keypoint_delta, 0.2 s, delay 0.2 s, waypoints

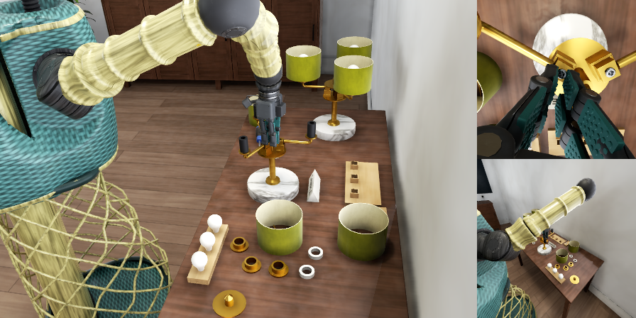R 50 715 1237, -1 100 0, 50 0 87, 10. Base. Camera 937, -4 53 84, 100 7 0

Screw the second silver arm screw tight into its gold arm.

R497501497502501510499501489 B500500500
